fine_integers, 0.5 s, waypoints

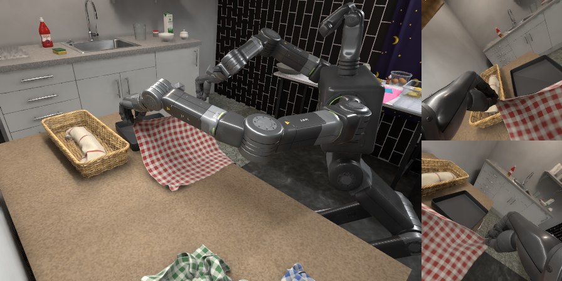R 575 39 192, 17 -1 -99, 88 -44 15, 0, tips 15 39 125, 22 50 125, 4 47 126, -13 47 122, -28 49 109. L 729 290 192, 30 -23 -93, -84 39 -36, 0, tips 13 -42 125, 21 -49 125, 4 -51 126, -13 -47 122, -28 -49 109. Base. Camera 270 1044 603, 21 -84 -50, -96 -27 4
57490,3907,19212,25801,16040,2127,0,1454,3939,12524,2192,4970,12548,423,4749,12593,-1283,4709,12207,-2780,4900,10910,72936,29007,19182,-15718,25099,-5364,0,1277,-4177,12466,2138,-4915,12530,406,-5129,12618,-1282,-4706,12202,-2789,-4930,10934,0,0,0

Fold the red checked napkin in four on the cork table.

60358,2126,16839,25606,15947,2313,0,1644,5738,11879,2054,4061,12172,466,4221,12312,-1281,4799,12203,-2772,4897,10911,75692,27275,16823,-15872,24898,-5440,0,1635,-5766,11907,2040,-3974,12144,457,-4579,12373,-1282,-4700,12203,-2771,-4990,10932,34,39,1
